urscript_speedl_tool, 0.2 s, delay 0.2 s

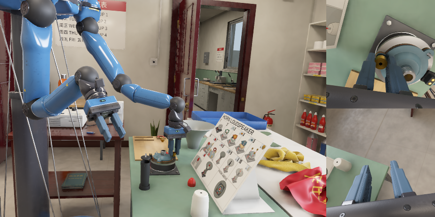R -131 217 714, 51 69 -51, -77 11 -63, 35. L 72 410 1116, 0 100 1, -92 0 -39, 22. Base. Camera 493, 1 18 98, 100 -5 0

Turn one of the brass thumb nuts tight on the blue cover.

speedl(in_tool([0.000, 0.000, 0.000, 0.00, 0.00, 0.00]), a=5) # right
rq_move(159) # right
speedl(in_tool([-0.001, 0.004, -0.003, 0.00, 0.00, 0.17]), a=5) # left
rq_move(229) # left
set_base([0.000, 0.000, 0.00])
